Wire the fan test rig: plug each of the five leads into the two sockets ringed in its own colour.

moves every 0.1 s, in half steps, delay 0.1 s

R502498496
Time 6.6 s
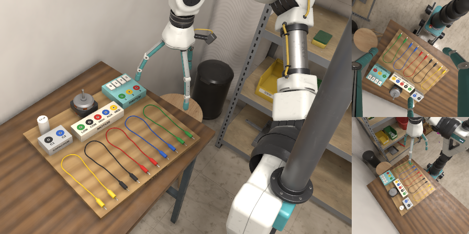C548 R518666432500600500443500418175t500404700i583548700m417548700e596610471

R501492494e522464479
R503476494e547400436
R503454494e563348396
R503440494502500502500e559334377
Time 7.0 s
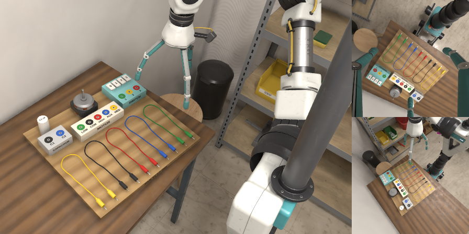C548 R518662432500600500444500417175t500404700i583548700m417548700e601596462

R500440498e542354387
R498452502e522394427
R498470504e509442471
R498488502
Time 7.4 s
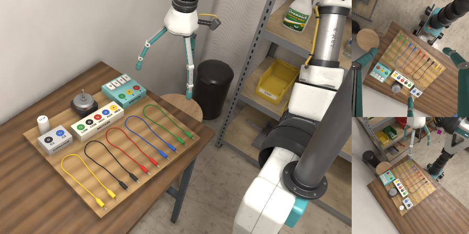C548 R518654432500600500443500418175t500404700i583548700m417548700e606574446

hold
hold
R502496496500500500500
hold
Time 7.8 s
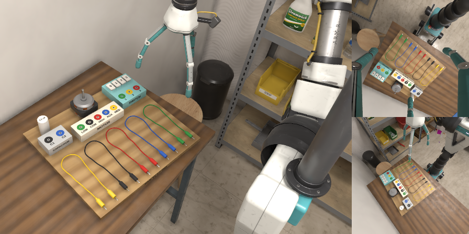C548 R518654433500600500443500418175t500404700i583548700m417548700e606574446

hold
Rt500505499i494497500m506497500
Rt500522505i479488506m521488506
Rt500527506i476486506m524486506
Rt500527504i476486504m524486504
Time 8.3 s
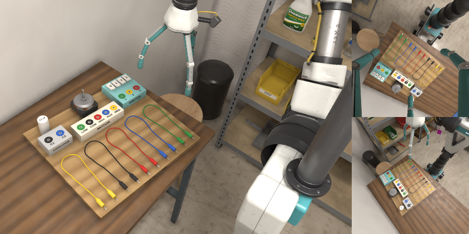C548 R518654432500600500443500418147t500420703i569540703m431540703e606574446

Rt500527502i476486502m524486502
Rt500527501i476486501m524486501
Rt500527499i477487499m523487499
Rt500519497i484491497m516491497
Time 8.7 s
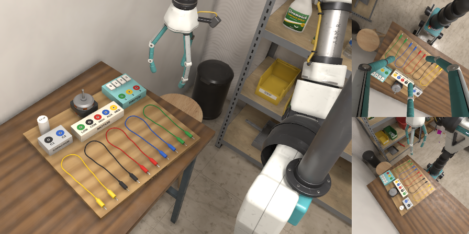C548 R518654432500600500443500418072t500458706i537521707m463521707e606574446

Rt500513497i490494497m510494497
Rt500510496i492495496m508495496
Rt500508496i493496496m507496496
Ri495497497m505497497
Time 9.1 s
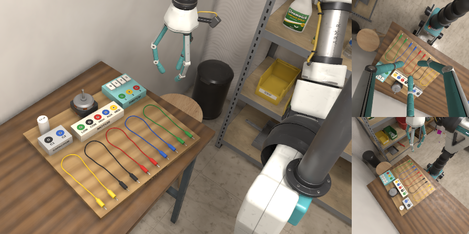C548 R518654432500600500443500418034t500478701i521512702m479512702e606574446

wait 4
R501496494
hold
hold
hold
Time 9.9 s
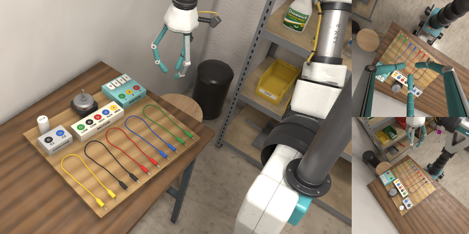C548 R518654432500600500443500418027t500481699i517510700m483510700e606574446

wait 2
R499498494
R499498492496500500500
R498500486494502501500
R498502482490502501500e505504506
R499502474488502501500e506502503
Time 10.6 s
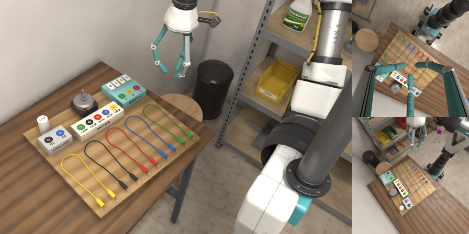C548 R517654431500600498443498418027t500481699i517510700m483510700e606574447

R496502468484502504500e506502503
R494502464482502504500e507504505
R492502463478502504500e507506507
R491502459476504505500e507506507
